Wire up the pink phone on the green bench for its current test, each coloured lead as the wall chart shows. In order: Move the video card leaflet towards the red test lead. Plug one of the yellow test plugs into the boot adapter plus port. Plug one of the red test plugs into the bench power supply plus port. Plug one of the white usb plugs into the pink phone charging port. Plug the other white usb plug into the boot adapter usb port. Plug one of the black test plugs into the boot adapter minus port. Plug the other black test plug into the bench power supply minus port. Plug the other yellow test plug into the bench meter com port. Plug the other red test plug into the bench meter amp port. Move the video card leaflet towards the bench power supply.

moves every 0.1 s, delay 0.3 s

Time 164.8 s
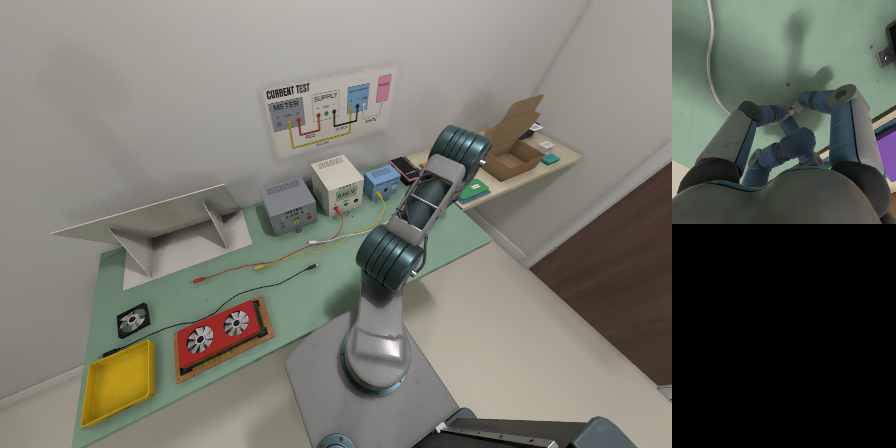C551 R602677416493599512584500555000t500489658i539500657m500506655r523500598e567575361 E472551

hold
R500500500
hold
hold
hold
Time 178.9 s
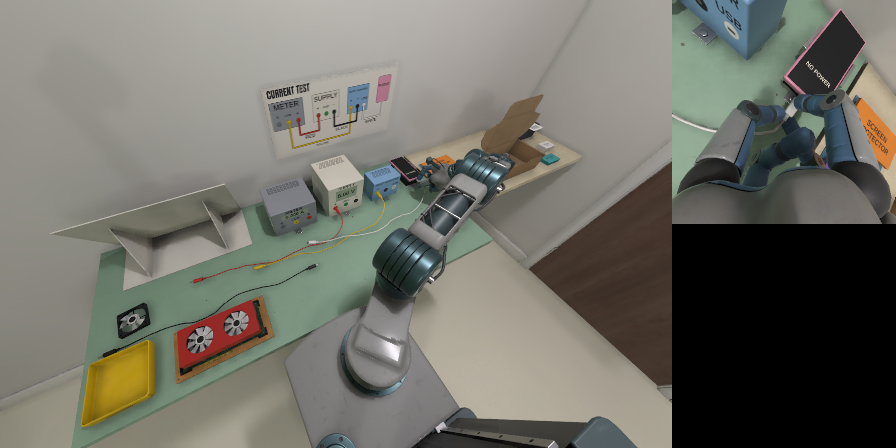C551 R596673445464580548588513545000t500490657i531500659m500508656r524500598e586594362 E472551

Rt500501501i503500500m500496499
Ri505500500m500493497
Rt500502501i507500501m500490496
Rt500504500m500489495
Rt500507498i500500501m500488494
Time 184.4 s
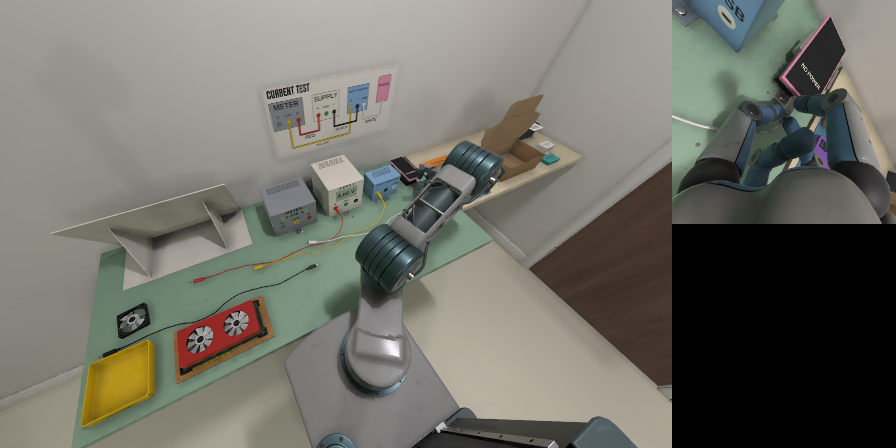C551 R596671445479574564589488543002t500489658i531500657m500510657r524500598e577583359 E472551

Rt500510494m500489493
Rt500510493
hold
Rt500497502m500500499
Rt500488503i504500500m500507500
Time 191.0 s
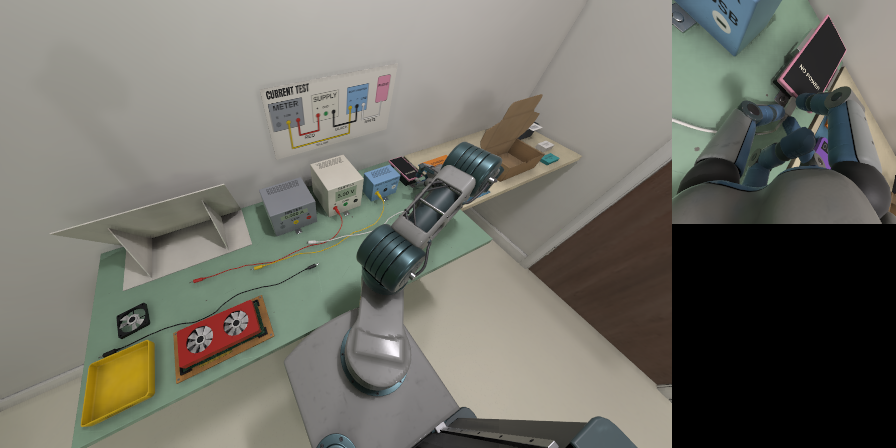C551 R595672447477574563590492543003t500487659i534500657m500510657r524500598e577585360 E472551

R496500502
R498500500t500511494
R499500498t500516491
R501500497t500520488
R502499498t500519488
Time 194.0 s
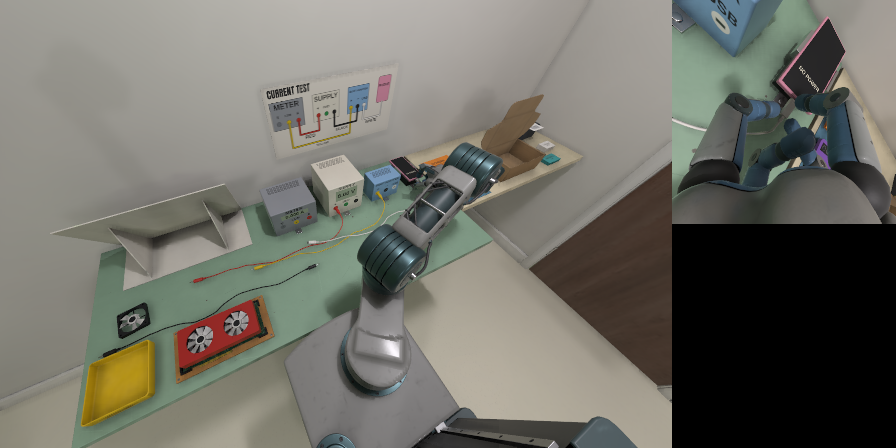C551 R596672447477574563590492543018t500477656i533500657m500514655r524500598e578585360 E472551

hold
hold
R499500500
hold
hold
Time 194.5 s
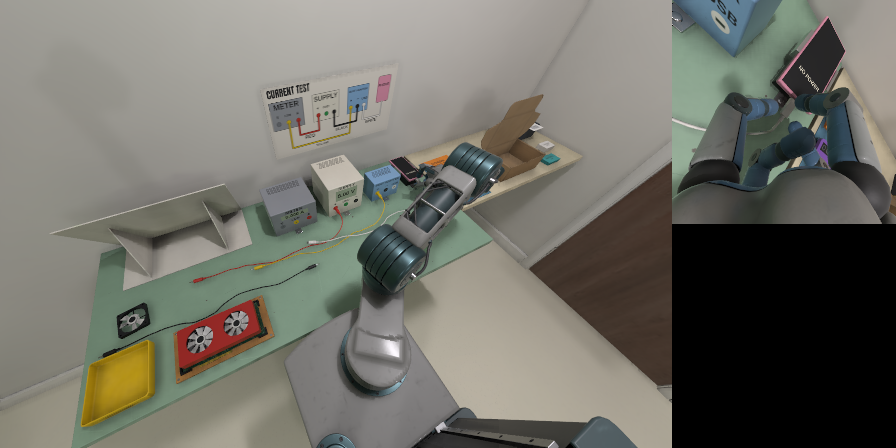C551 R596672447477574563590491543025t500477658i533500657m500522657r524500598e578585360 E472551

R502491496t500492500i498500500m500508500r487500530
R505481490t500487500i503500500m500514500r448500557
R509473482
R509472475499499500500r455500529
R497476469496496500500r476500510
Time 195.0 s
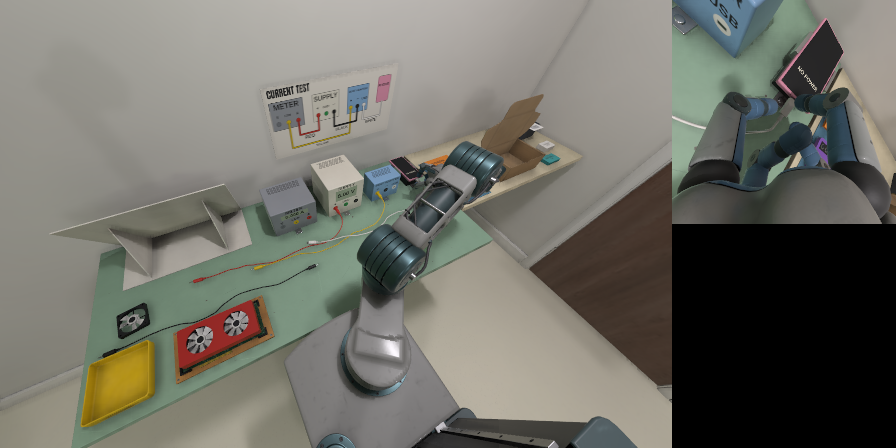C551 R596669446477574563590491543034t500473658i532500657m500526657r518500615e577584359 E472551

R482483464493492499500
R467492464491489499500
R459500466489487498500
R455504469489486497500
R453503471490486496500
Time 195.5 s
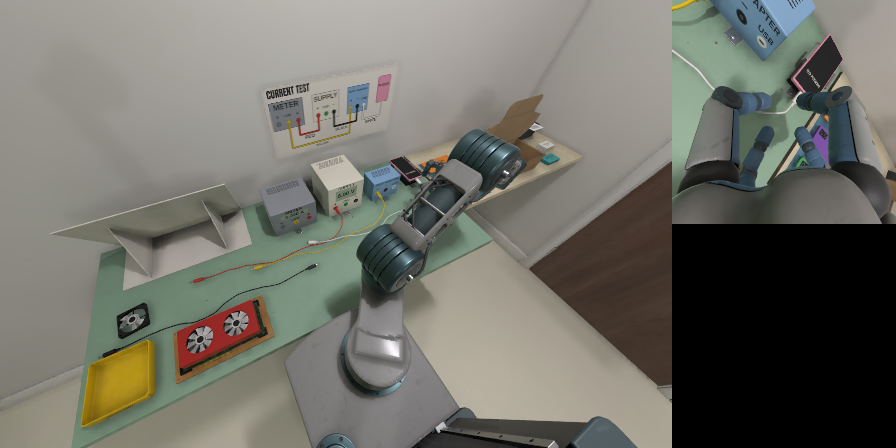C551 R593658430474578557586493550052t500464658i535500657m500536657r466500657e574572351 E472551

R451502472491486495500
R450501474491487493500
R449500476492487492500
R448500476493486491500
R449500476493486491500
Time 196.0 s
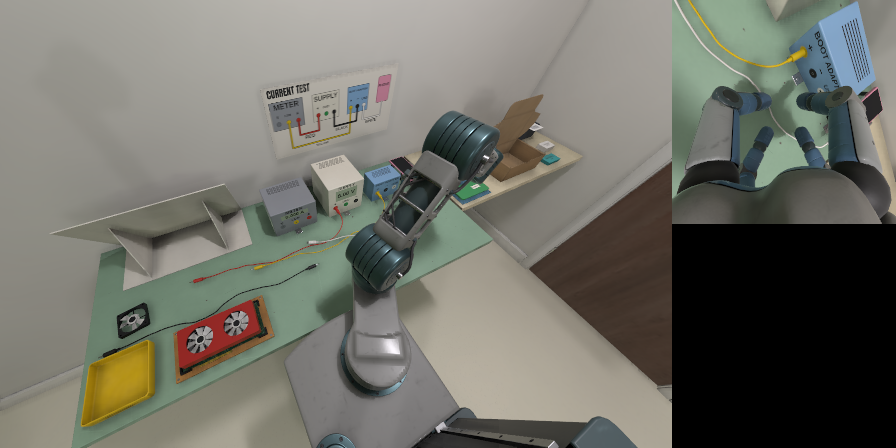C551 R569659414469588536572497570052t500464658i536500657m500536657r465500657e557561347 E472551

R449500476493486491500
R449500477494486491500
R448500477494486491500
R448500477493486491500e454495483
R449500477493487491500e457496483
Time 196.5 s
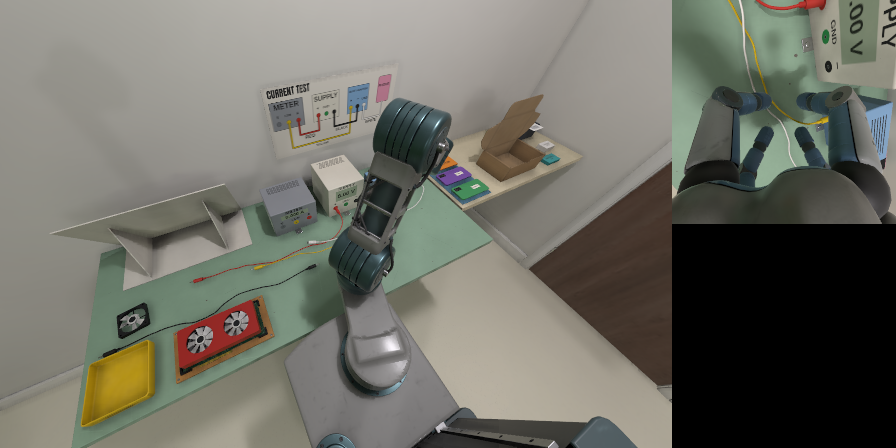C551 R543659400477595519552496585052t500464658i536500657m500536657r465500657e533553341 E472551

R451501478495488491500
R454504480496488492500
R458507483496489492500
R460508486497490493500
R464509488498491493500
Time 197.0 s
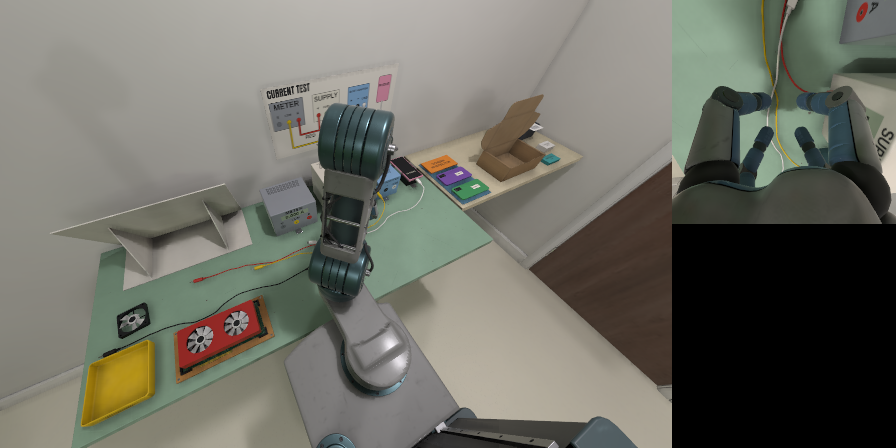C551 R516660388490599506529498596052t500464658i536500657m500536657r465500657e510550331 E472551

R467510489498492494500
R468512490498492494500
R469512491499492494500
R472511492500493495500
R477509493500494496500
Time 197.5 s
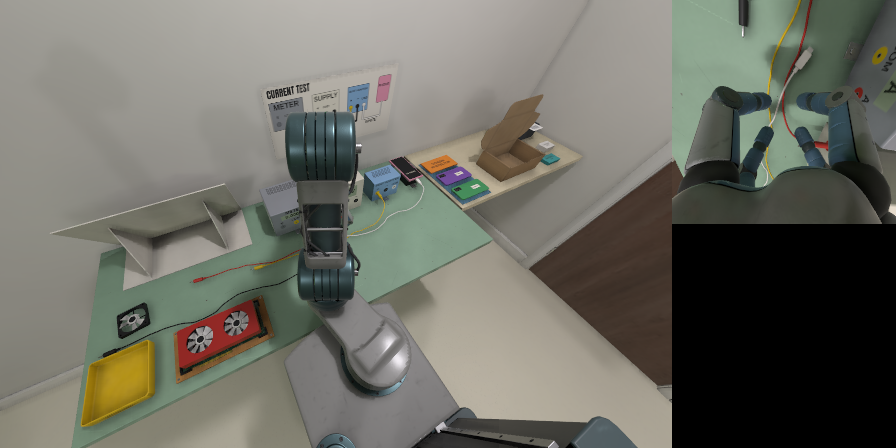C551 R497665381502600500512500599052t500464658i536500657m500536657r465500657e498550328 E472551

R487505496
hold
hold
hold
Rt500512500m500493501r507500501
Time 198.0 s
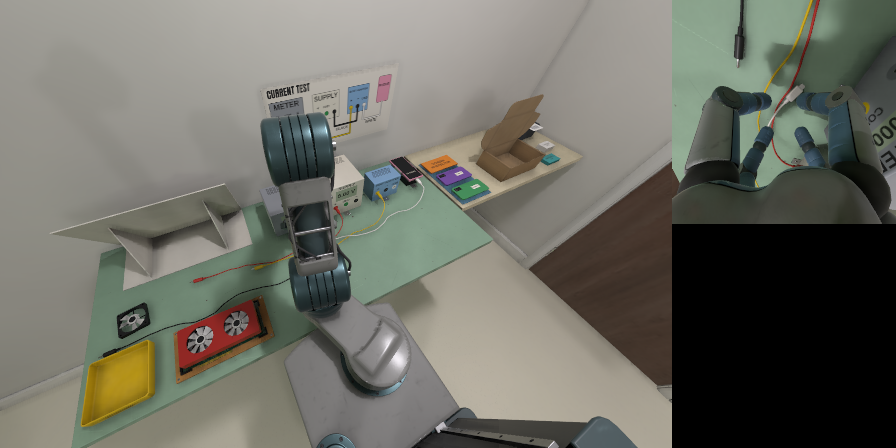C551 R486669378510600500502500600052t500464658i536500657m500536657r465500657e489552329 E472551

Rt500513500
Rm500493501r515500495
Rm500491500r515500494
Rm500493499r515500494
Rt500501500m500495499r514500493
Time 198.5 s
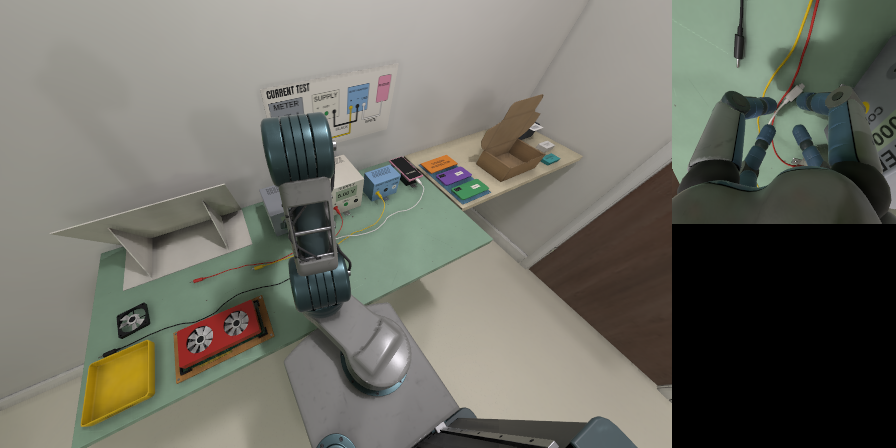C551 R486669378509600500502500600036t500475658i536500657m500530658r471500658e489552329 E472551

Rr514500492
Rr514500491
Rr513500491
Rr512500490
Rr512500490
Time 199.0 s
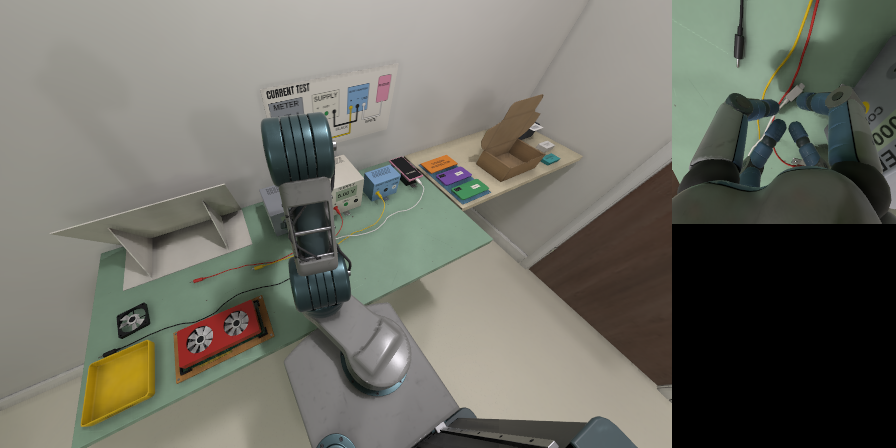C551 R486669378509600500502500600026t500478658i536500657m500523658r493500647e489552329 E472551

Rr511500489
Rr508500495
Rr510500488
Rr509500488
Rr509500487
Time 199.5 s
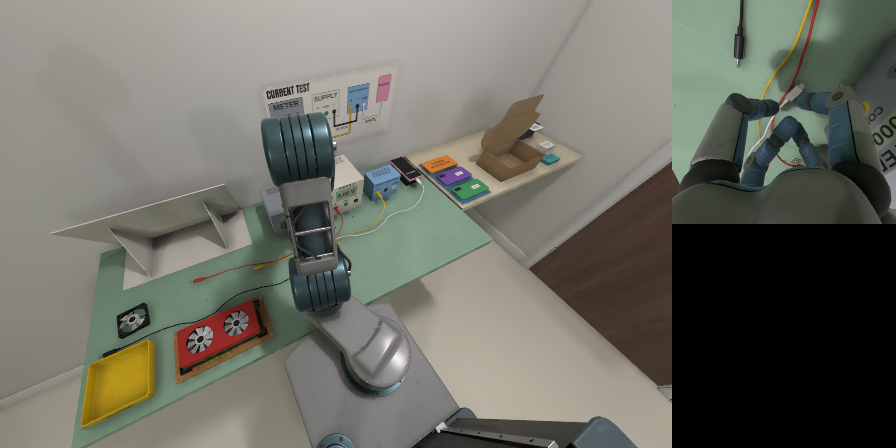C551 R486669378509600500502500600025t500478658i536500657m500523657r512500632e489552329 E472551

Rr506500489
Rr503500491
Rr501500493
Rr501500494
Rr500500494
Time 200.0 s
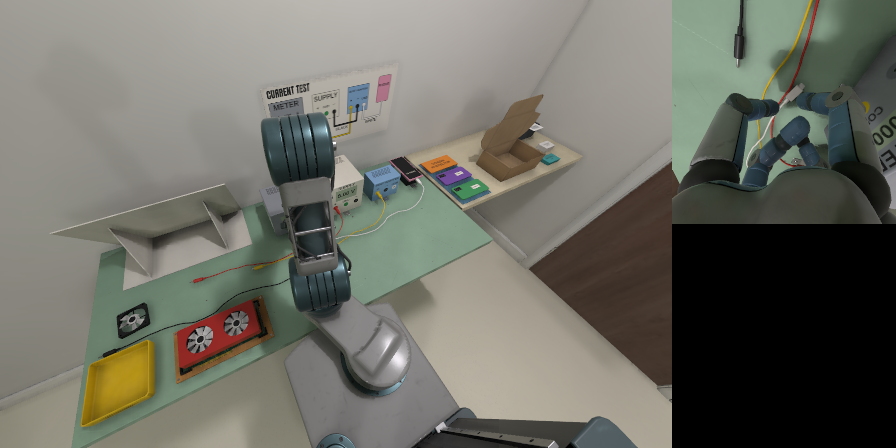C551 R486669378509600500502500600025t500478658i536500657m500523657r524500616e489552329 E472551

Rr500500494
Rr500500494
Rr500500494
Rr500500494
R500501500r499500494
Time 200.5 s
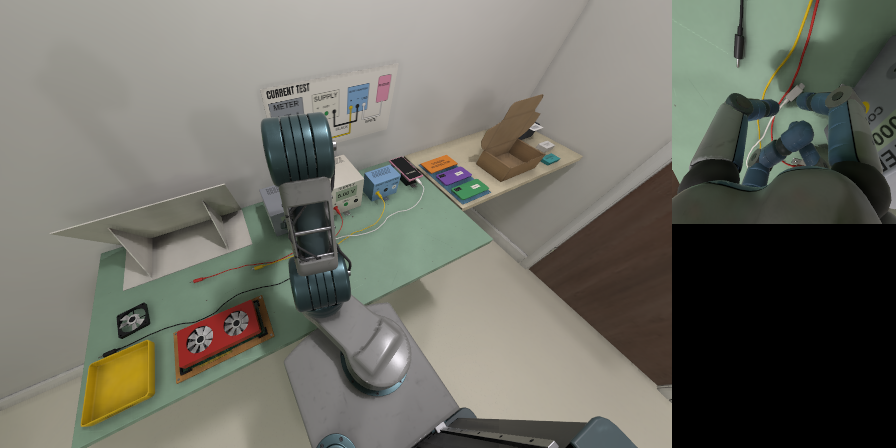C551 R486669378509600500502500600025t500478658i536500657m500523657r524500606e489552329 E472551

R500509500500498500500
R500516500500496500500
R499517500500496500500
R499513500
R500510499500499500500
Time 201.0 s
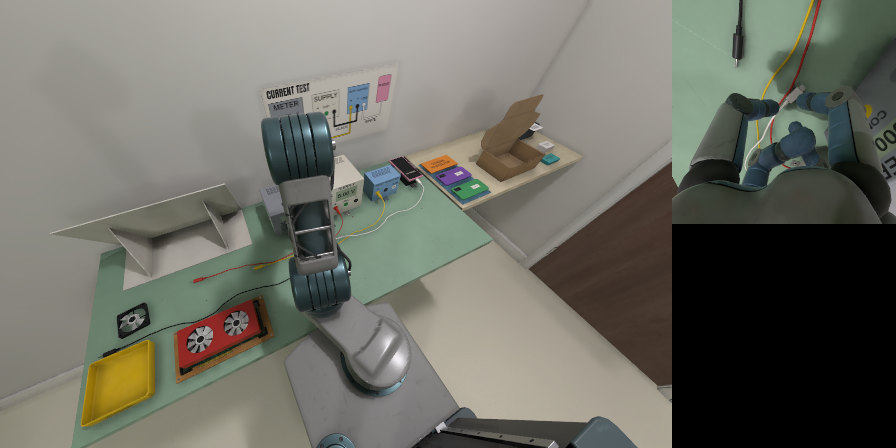C551 R486672378510600500500500600025t500478658i536500657m500523657r524500598e489552331 E472551

R500508500
R499505500
R498502500
R498502500
R498502500
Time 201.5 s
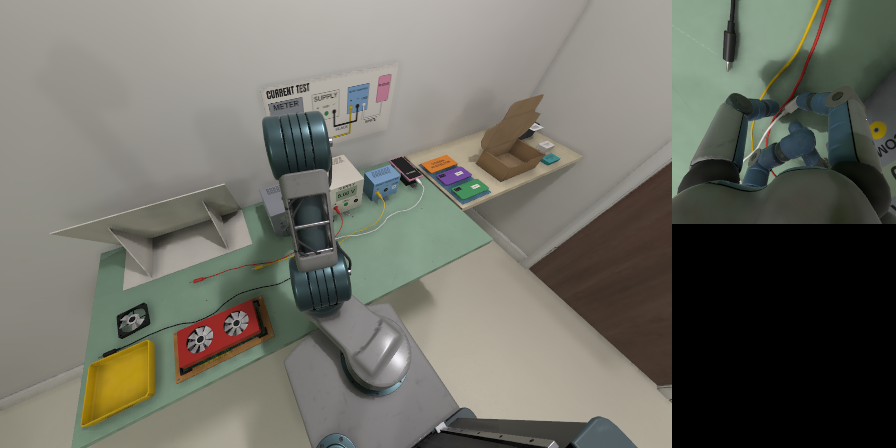C551 R485678378510600500497500600025t500478658i535500657m500523657r523500598e487554336 E472551

hold
hold
hold
hold
R500501500500500501500
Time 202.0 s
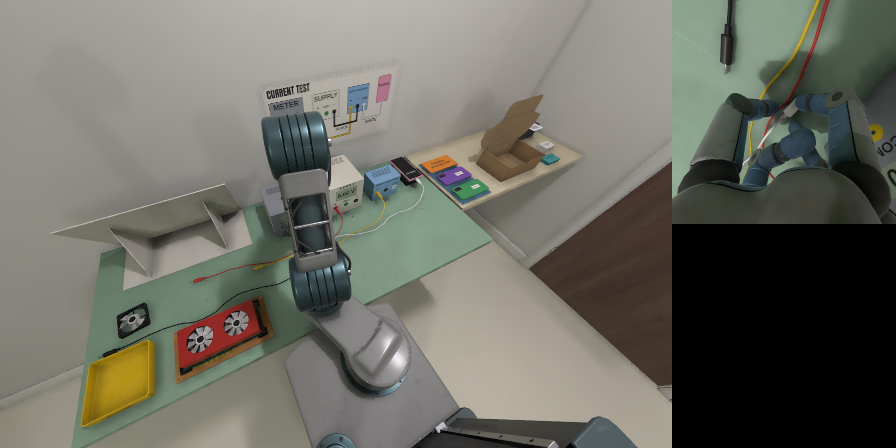C551 R485678378509600500497500600025t500478658i533500656m500523657r523500598e487555336 E472551

R500502500500500502500
hold
hold
hold
hold
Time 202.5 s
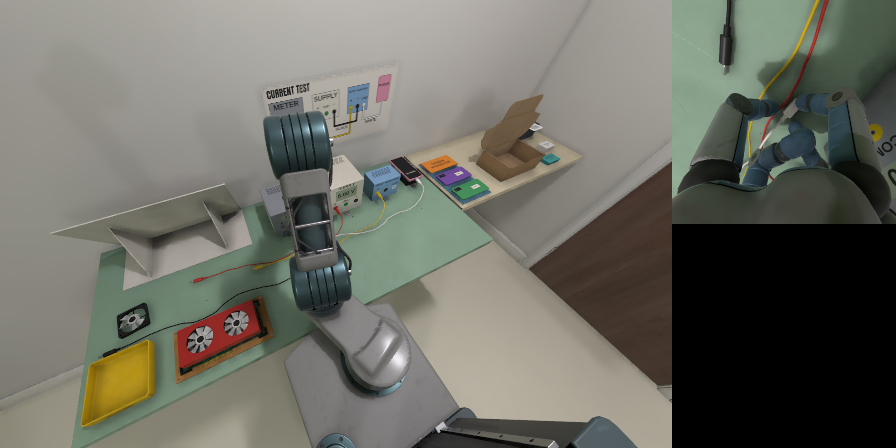C551 R484678378507600500497500600025t500478658i534500657m500523657r523500598e488554337 E472551

hold
hold
Rt500511500m500493500
hold
Rt500510499m500493500
Rm500492499
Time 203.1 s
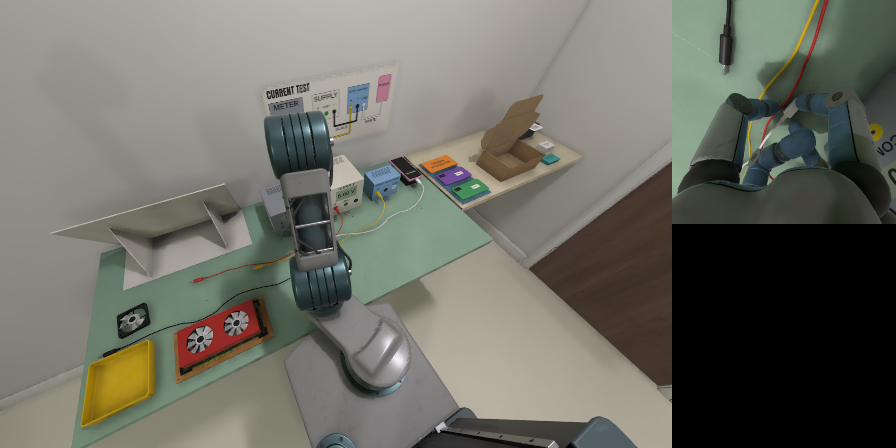C551 R484678378507600500497500600025t500478658i534500657m500523657r523500598e488554337 E472551

Rt500506499m500491498
Rt500506499m500490498
Rt500507498m500489496
Rt500507496m500489495
Rt500507495
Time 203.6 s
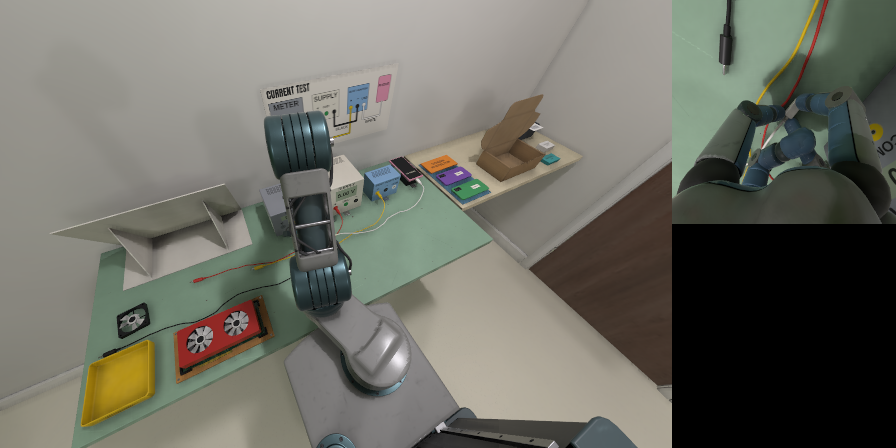C551 R484678378507600500497500600006t500489658i534500657m500514658r523500598e488554337 E472551

Rt500507494
hold
hold
R499496500
R500491500
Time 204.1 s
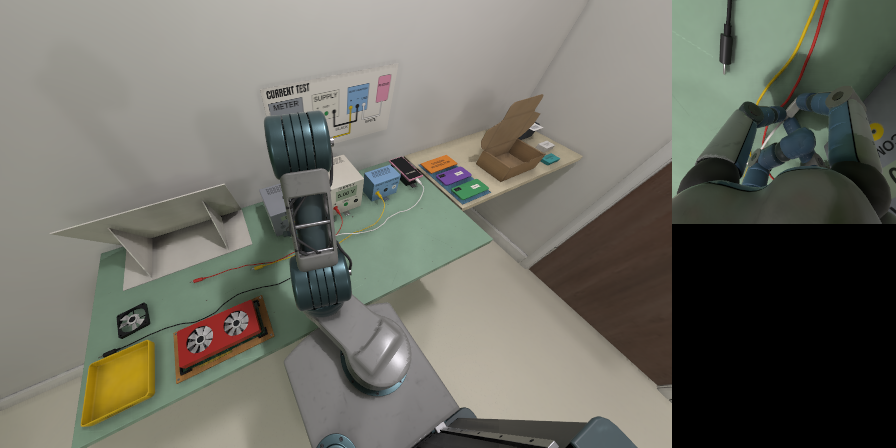C551 R485678378507600500497500600002t500491657i535500657m500512658r523500598e488554337 E472551

R500487500t500499502
R500487499t500498503
R500487500t500498503
R500489500t500501501
R500493500t500503499m500495497
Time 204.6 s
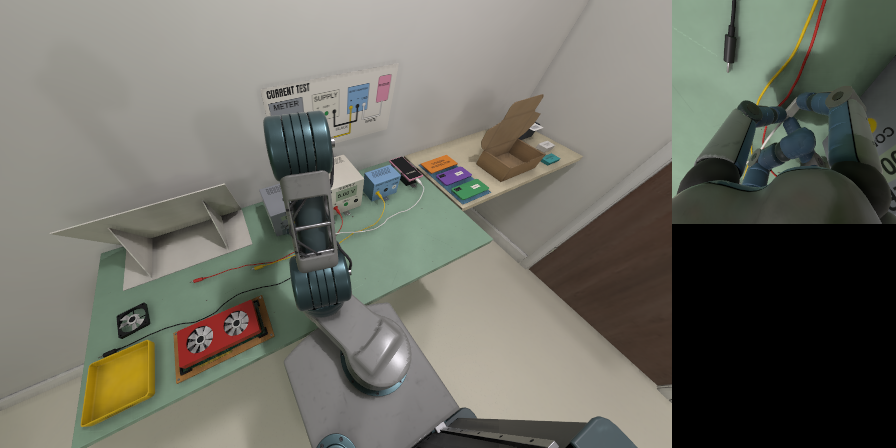C551 R485675378507600500497500600002t500491657i536500657m500512658r523500598e488553334 E472551

Rt500502498
Rt500502498
Rm500497499
Rt500491499m500508502
Rm500507501
